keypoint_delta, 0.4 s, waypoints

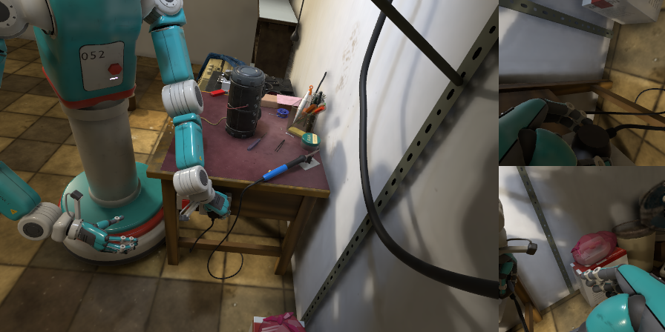R -198 552 392, 73 34 59, 63 0 -78, 63, tips 10 -8 81, 14 69 82, 3 70 83, -8 70 80, -19 69 68. L -9 586 491, -13 90 42, -97 -20 15, 27, tips 9 -9 82, 15 -46 83, 2 -46 82, -6 -29 37, -14 -27 34. Camera 928, 9 64 76, 99 -14 0

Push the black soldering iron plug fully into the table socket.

R500500499500501500500501500 L499500503516504497488498501t502465486i498516494m501516492r500500500l501501501
